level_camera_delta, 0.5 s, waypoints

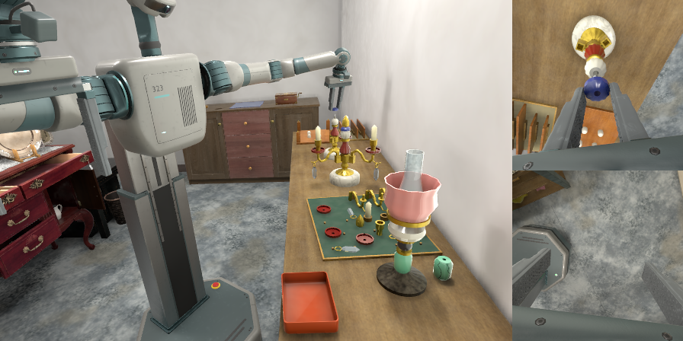R -298 152 392, 0 100 0, -61 0 -79, 128. L 385 321 1606, -7 97 23, -96 0 -30, 34. Base. Camera 594, -3 37 93, 100 9 0

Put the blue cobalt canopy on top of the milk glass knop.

R500500500500500500500 L501523500500500500466 B500500500
